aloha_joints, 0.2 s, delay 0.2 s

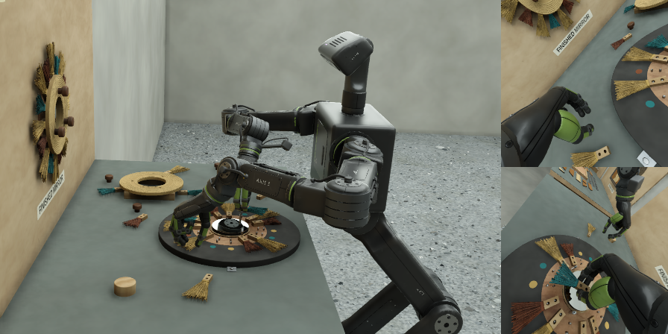R joints 80 28 -80 132 64 -70 38, 307 38 928, 0 0 -100, 39 92 0, 11, tips 14 33 124, 23 59 125, 6 59 125, -10 42 56, -22 42 51. L joints 99 76 -100 123 71 -56 35, 447 278 928, 0 0 -100, -95 31 0, 20, tips 15 -29 124, 24 -64 125, 7 -65 125, -10 -40 66, -21 -39 59. Torso joints 366. Base. Camera 421 1677 1580, -7 -95 -31, -100 6 6
[1.722, 1.322, -1.739, 2.141, 1.232, -0.977, 0.620, 0.21, 0.015, -0.029, 0.124, 0.024, -0.064, 0.125, 0.007, -0.065, 0.125, -0.010, -0.040, 0.066, -0.021, -0.039, 0.059, 1.388, 0.493, -1.396, 2.310, 1.123, -1.218, 0.661, 0.11, 0.014, 0.033, 0.124, 0.023, 0.059, 0.125, 0.006, 0.059, 0.125, -0.010, 0.042, 0.056, -0.022, 0.042, 0.051, 0.366, 0.000, 0.000, 0.000]

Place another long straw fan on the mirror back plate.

[1.720, 1.301, -1.740, 2.129, 1.230, -0.981, 0.628, 0.21, 0.015, -0.030, 0.124, 0.024, -0.064, 0.125, 0.006, -0.065, 0.125, -0.010, -0.040, 0.066, -0.022, -0.039, 0.059, 1.383, 0.510, -1.395, 2.303, 1.131, -1.206, 0.641, 0.00, 0.015, 0.049, 0.118, 0.022, 0.052, 0.122, 0.005, 0.051, 0.122, -0.010, 0.043, 0.056, -0.022, 0.042, 0.051, 0.366, -0.051, 0.046, -0.004]
